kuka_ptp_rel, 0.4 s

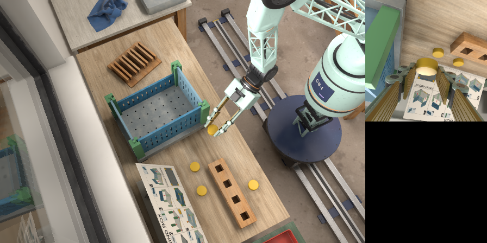R joints 11 48 145 -22 -60 -7, 719 -25 178, 72 19 -66, -26 97 -1, 46. Torso joints 221. Camera 1060 443 1545, -15 -37 -92, -90 43 -3

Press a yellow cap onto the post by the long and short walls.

PTP_REL {A1 6.27, A2 -9.40, A3 -0.86, A4 -12.05, A5 9.28, A6 5.48}
GRIP(36.7)
